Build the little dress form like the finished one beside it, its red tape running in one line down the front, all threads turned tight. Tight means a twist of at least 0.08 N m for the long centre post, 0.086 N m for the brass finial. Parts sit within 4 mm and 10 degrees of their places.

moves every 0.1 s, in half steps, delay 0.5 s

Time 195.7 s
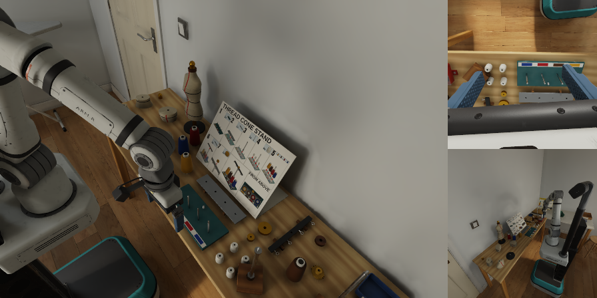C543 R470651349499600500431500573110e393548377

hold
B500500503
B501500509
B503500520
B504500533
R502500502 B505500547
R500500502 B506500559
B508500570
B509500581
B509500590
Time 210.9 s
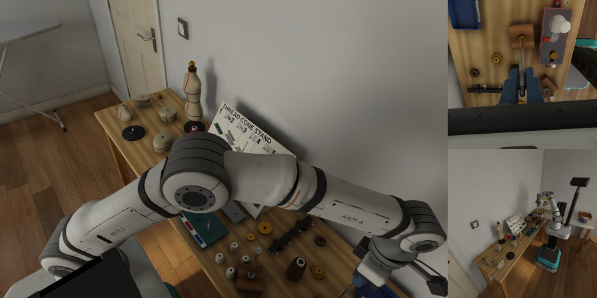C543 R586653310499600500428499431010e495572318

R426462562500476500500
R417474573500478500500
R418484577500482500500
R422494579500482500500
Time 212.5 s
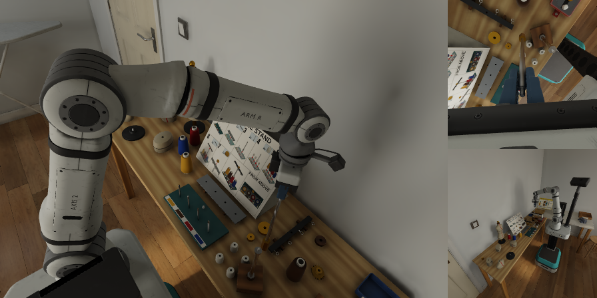C543 R543633355500600500471500404010e457549332

B507500500
B518500500
B530500500
B539500500
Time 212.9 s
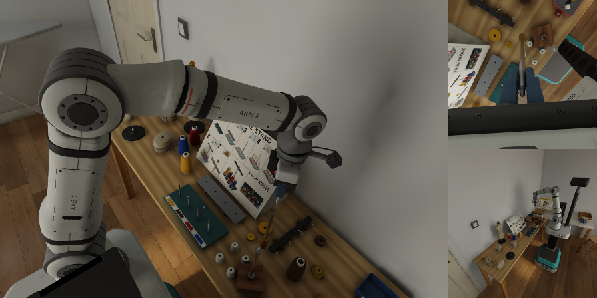C543 R543633355499600499472499404010e457549332

B546500500
B549500500
B547500500
B542500500
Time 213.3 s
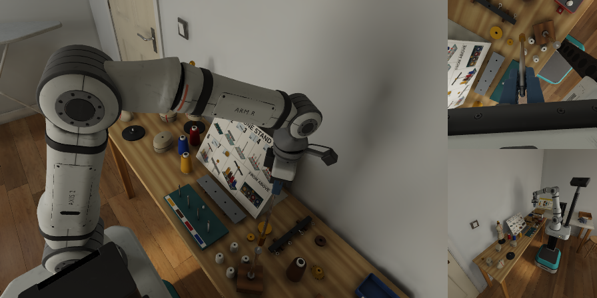C543 R539633361499600500471499404010e452549338

B534500500
B523500500
hold
hold
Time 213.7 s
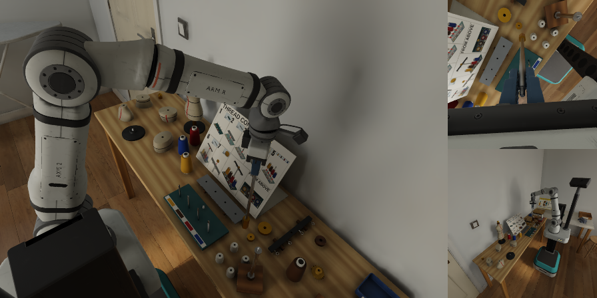C543 R526633377500600499472499404010e440549354

hold
hold
hold
hold
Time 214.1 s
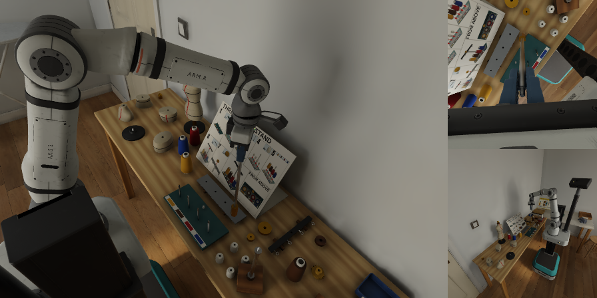C543 R520633385500600499471499404010e434549362

hold
hold
R495498503500494500500
R493498509500488500500
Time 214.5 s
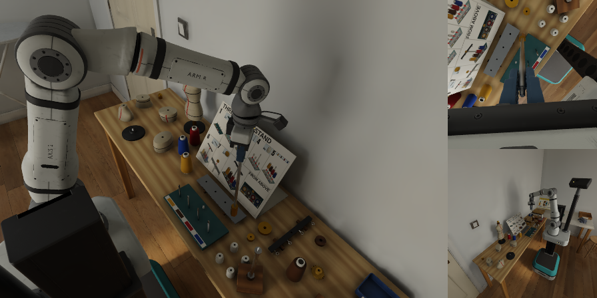C543 R520633385499600499471499404010e434549362

R481496521500478500500
R466496536500468500500
R452494552500464500500
R442494564500462500500
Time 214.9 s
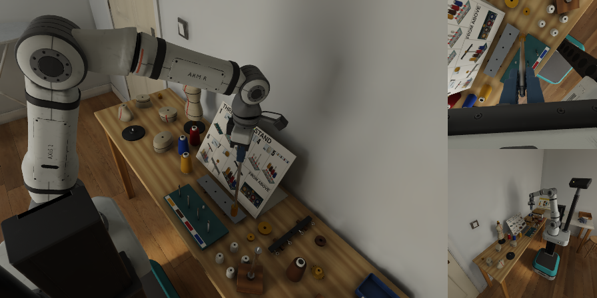C543 R520633385499600499473499404010e433549362

R433496573500464500500
R426496578502466500500
R422494579502470502500
R421496581500474502500
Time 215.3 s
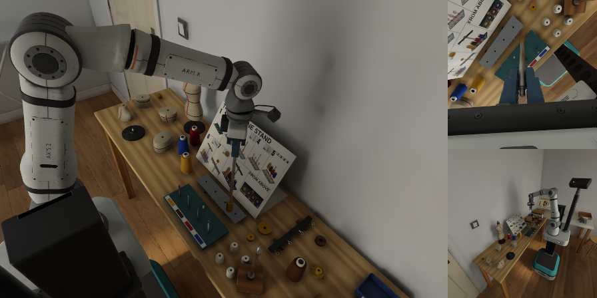C543 R513633392500600499494499400010e429548363

R423496582500478500500
R423498582502480500500
R424498580502484500500
R424498580500486500500
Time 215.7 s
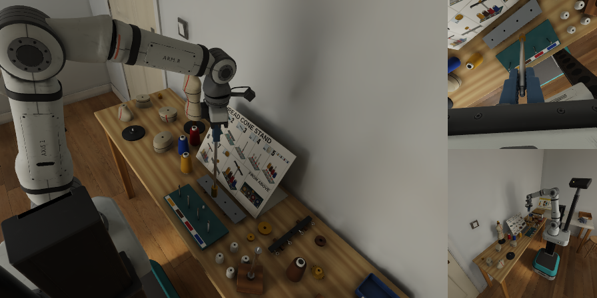C543 R498633408499600499519500402010e421546364

R423498582500486500500
R421498581502488502500
R421498581502490502500
R423500582500490500500
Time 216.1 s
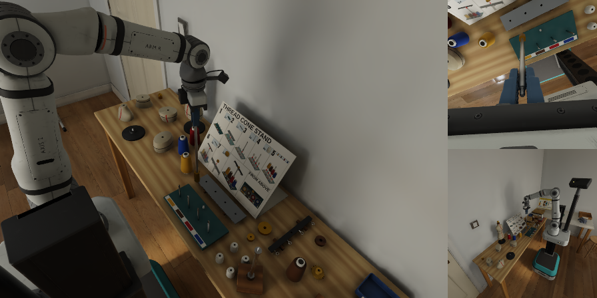C543 R481632426500600499534499406010e416546366

R423502582500490500500
R423502582502490500500
R424502580502490502500
R423502582500490502500
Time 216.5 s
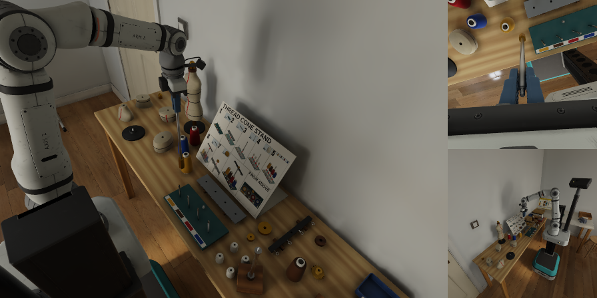C543 R464632443499600499543500410010e414546370

R423504582500488500500
R423506582500488500500
R421504581502486500500
R423506582502484500500
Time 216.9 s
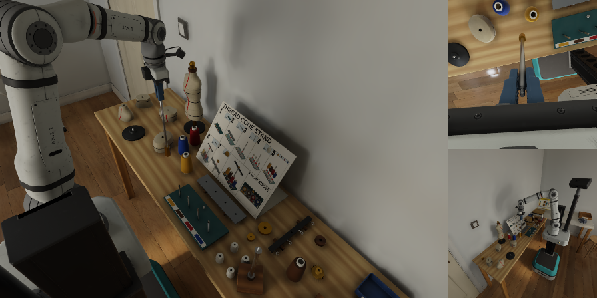C543 R448633461500600500550500414010e413548378

R424508580500482500500
R424508580500478502500
R425510582502474502500
R426510580502472500500
